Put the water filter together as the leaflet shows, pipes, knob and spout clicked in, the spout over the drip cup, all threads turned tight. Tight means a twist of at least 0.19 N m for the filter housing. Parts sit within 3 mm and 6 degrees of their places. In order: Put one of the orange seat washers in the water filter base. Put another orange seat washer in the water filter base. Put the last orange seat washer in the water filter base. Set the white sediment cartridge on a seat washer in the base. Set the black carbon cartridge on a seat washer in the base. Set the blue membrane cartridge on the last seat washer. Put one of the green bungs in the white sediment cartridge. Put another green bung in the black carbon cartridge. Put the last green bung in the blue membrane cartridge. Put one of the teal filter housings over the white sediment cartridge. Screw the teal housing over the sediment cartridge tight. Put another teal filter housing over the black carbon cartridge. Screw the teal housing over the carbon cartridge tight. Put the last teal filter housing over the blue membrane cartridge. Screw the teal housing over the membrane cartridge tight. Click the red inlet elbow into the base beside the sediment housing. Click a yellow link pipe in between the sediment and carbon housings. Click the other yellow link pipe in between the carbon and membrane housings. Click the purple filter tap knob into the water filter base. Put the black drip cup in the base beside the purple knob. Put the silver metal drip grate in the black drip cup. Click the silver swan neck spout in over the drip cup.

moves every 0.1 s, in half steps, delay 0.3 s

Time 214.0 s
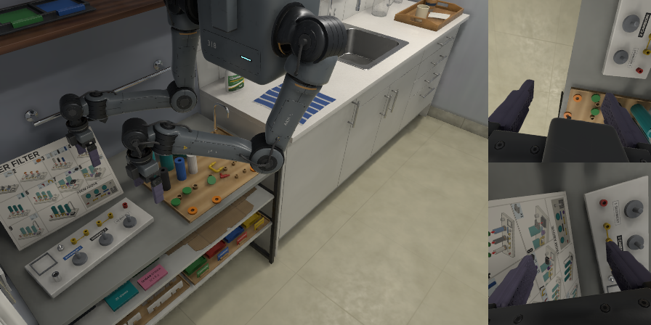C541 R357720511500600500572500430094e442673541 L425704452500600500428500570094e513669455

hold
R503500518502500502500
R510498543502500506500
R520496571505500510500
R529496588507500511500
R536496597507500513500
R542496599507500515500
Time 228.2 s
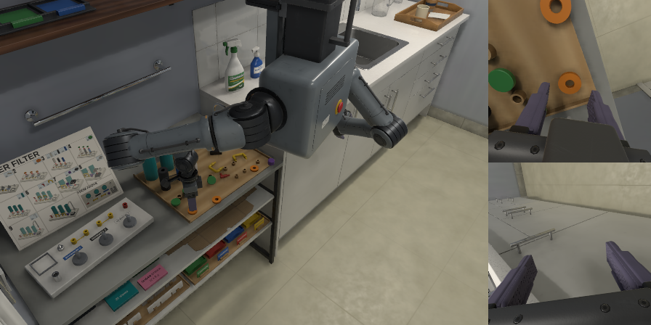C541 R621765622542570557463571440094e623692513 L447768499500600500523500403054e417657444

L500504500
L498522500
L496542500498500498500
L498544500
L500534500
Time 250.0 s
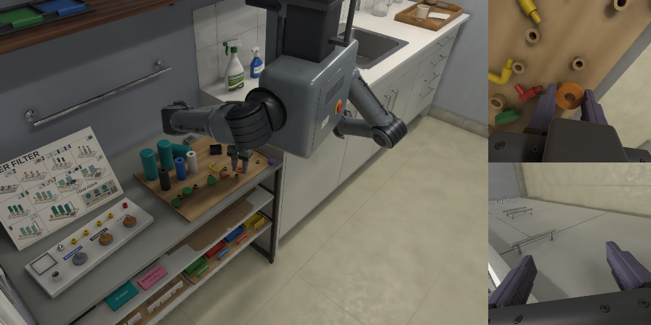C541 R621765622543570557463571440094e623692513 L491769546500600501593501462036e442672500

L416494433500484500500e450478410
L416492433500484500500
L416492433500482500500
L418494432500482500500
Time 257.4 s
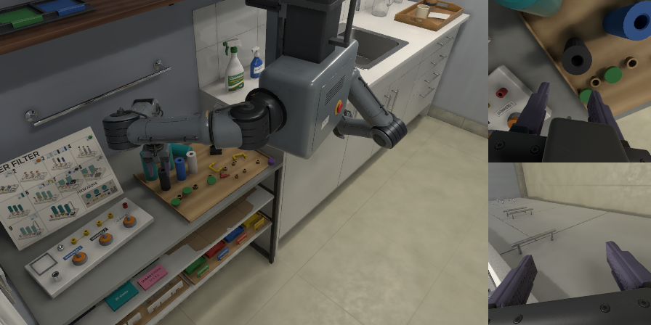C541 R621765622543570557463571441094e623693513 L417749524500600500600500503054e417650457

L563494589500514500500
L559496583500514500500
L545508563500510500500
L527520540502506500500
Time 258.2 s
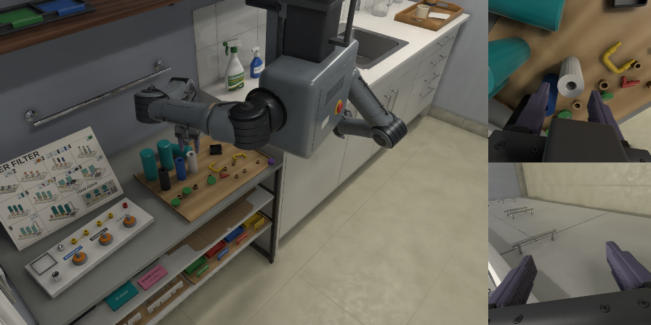C541 R621765622543570557463571441094e623693513 L441749558500600500599500484054e429653491

L498514498500502500500
L496530496498502500500
L498540496
L500540498e509518507
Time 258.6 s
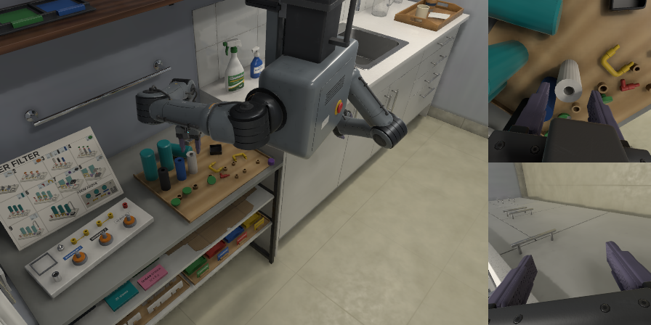C541 R621765622543570557463571441094e623693513 L442750558500600500599500484054e429653492

L500532500e506510503
L500522500
L500512500
hold
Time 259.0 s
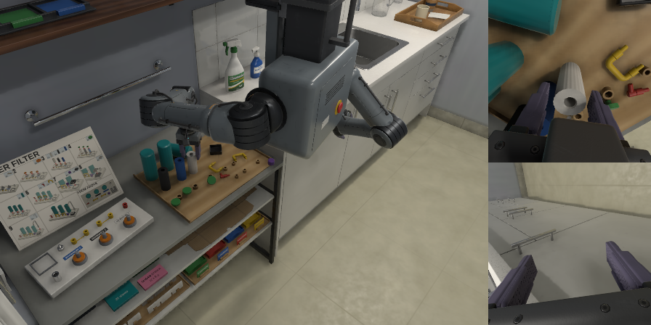C541 R621765622543570557463571441094e623693513 L441758558500600499599500483054e431657493

hold
L500500500500500500495
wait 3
L500498500500500500495
hold
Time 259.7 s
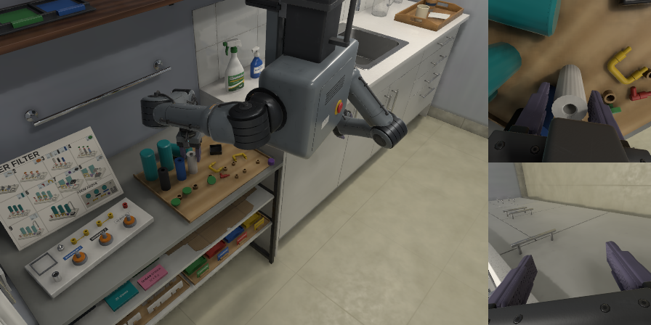C541 R621765622543570557463571441094e623693513 L441761558500600499599500483054e431658494

L500500500500500500495
hold
L500500500500500500495
hold
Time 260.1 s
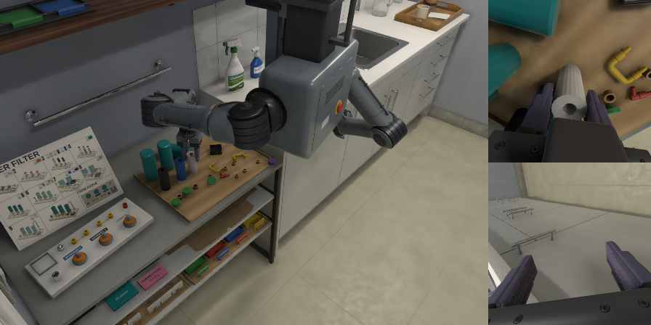C541 R621765622543570557463571441094e623693513 L441760558500600499599500483044e431658494

hold
hold
L500476500500498500500
L500446500502494500500
L498422498502492500500
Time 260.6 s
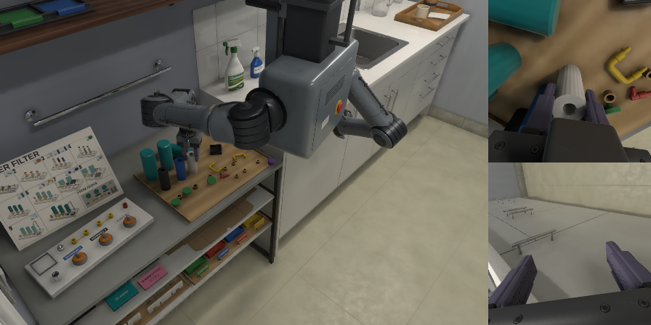C541 R621765622543570557463571441094e623693513 L441760558500600499599500483039e431658494

L498408494500492500500e483436491
L497400490498490500500e485410493
L495398484500490500500e489394485
L494402470500488498500e492388475
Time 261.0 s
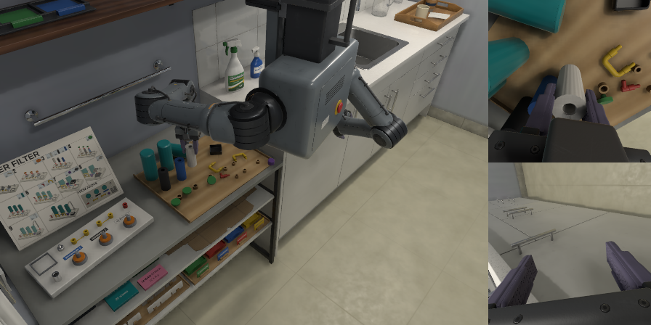C541 R621765622543570557463571440094e623693513 L441748557500600501599500487039e428653491

L491406461500484498500e491400461
L485428441498482500500e483436441
L482446423498482500500e482444427
L479476409500482498500e481460417
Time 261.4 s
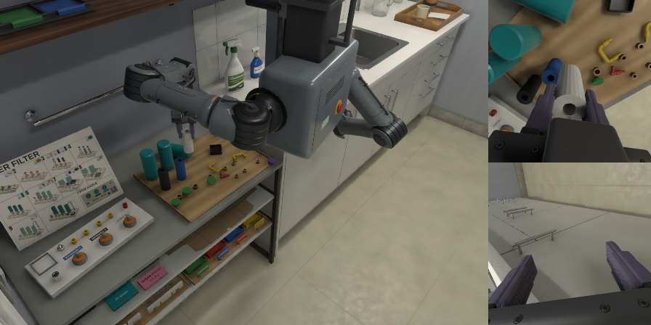C541 R621765622543570557463571441094e623693513 L440725553500600501600500496039e426631487

L476502406500482498500
L472522404500482500500
L468530408500484500500
L463534411498484500500
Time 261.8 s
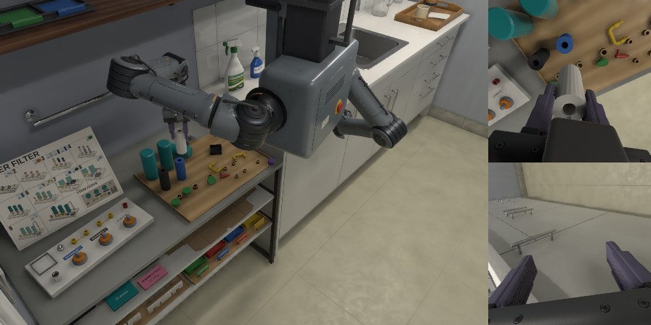C541 R621765622543570557463571441094e623693513 L436716535500600500599500510039e422618472

L455536415498484500500
L449536420500484500500
L443536422500484500500
L438536425500484500500
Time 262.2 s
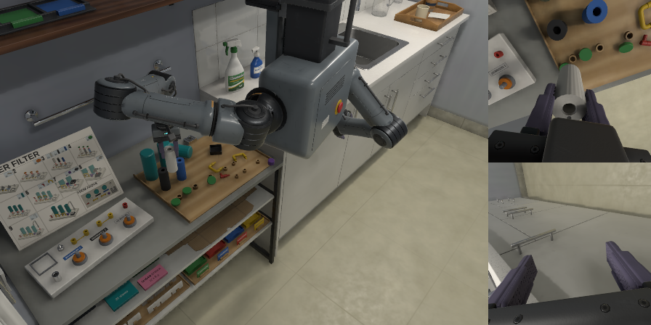C541 R621765622543570557463571440094e623692513 L429722518500600500598500522039e417622452

L432536431500484500500
L428536434500484500500
L427536438500484502500e509514457
L425534440498484502500e506512473
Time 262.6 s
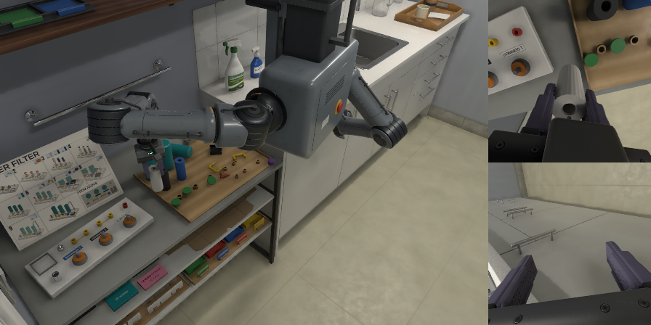C541 R621765622543570557463571440094e623692513 L415731498500600500594499535039e417628435

L425532446500484500500e504514480
L440528457500488500500e504522480
L457520469500492502500e503524486
L479508484e501514488
